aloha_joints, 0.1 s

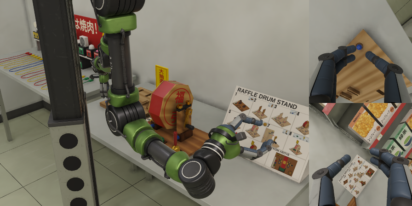R joints 64 -7 99 117 -106 49, 433 -420 421, 97 25 -4, 15 -69 -71, 42, tips 0 -30 145, 12 29 147, -12 29 147. L joints 102 15 59 26 -40 139, 7 734 77, 0 0 -100, 25 97 0, 21, tips 0 20 145, 12 -18 146, -12 -18 146. Torso joints 840. Base. Camera 43 -1184 905, 12 90 -43, 99 -15 -3
[1.774, 0.264, 1.033, 0.457, -0.706, 2.421, 0.16, 0.000, 0.020, 0.145, 0.012, -0.018, 0.146, -0.012, -0.018, 0.146, 1.122, -0.116, 1.724, 2.039, -1.849, 0.859, 0.33, 0.000, -0.030, 0.145, 0.012, 0.029, 0.147, -0.012, 0.029, 0.147, 0.840, 0.000, 0.000, 0.000]

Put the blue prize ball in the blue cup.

[1.773, 0.287, 0.950, 0.490, -0.653, 2.378, 0.17, 0.000, 0.019, 0.145, 0.012, -0.018, 0.146, -0.012, -0.019, 0.146, 1.122, -0.116, 1.724, 2.039, -1.849, 0.859, 0.33, 0.000, -0.030, 0.145, 0.012, 0.029, 0.147, -0.012, 0.030, 0.147, 0.840, 0.000, 0.000, 0.000]
